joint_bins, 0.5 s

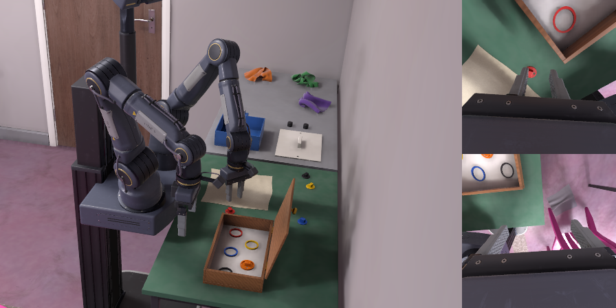R joints 24 -9 -4 114 -20 66 -22, 278 -402 1056, 0 0 -100, 0 -100 0, 110. L joints -32 43 0 115 -30 36 13, 355 13 885, 0 0 -100, -72 -70 0, 36. Torso joints 534. Base. Camera 558 -1640 1968, -12 87 -48, 98 17 7

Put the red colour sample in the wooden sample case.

128 128 128 128 128 128 128 255 144 136 117 153 95 92 97 85 128 128 128 128
